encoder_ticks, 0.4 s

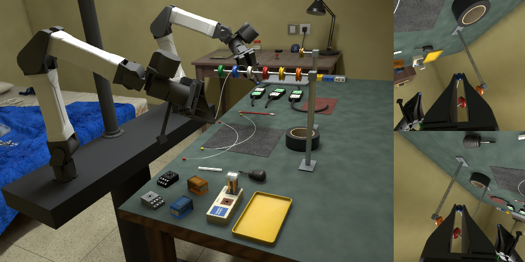R joints 28 -2 120 1 73 -32, 447 -66 211, 61 64 -46, -79 50 -35, 11. L joints -23 -13 125 25 39 -62, 415 334 210, 70 -55 -46, 71 62 33, 10. Camera 919 -815 576, -52 75 -40, 84 54 -8
2365,2028,3411,2058,2884,1680,11,1784,1905,3471,2331,2491,1341,10

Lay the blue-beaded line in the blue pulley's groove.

2442,2135,3438,1927,2952,1746,9,1915,1916,3619,2102,2600,1482,7
